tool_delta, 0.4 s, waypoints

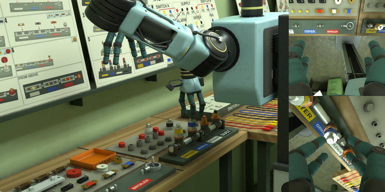R 152 470 1696, 7 100 2, -34 0 94, 38, tips 19 -27 131, 19 27 131, -19 27 131, -19 -26 131. L -67 209 1403, 0 100 0, 60 0 80, 112, tips 19 66 131, 19 -66 131, -19 -66 131, -19 66 131. Base. Camera 597, -1 23 97, 100 5 0

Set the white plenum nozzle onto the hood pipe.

R528564478494507405501t500500500i500500501m500500500r500500500 L500500500 B500500500
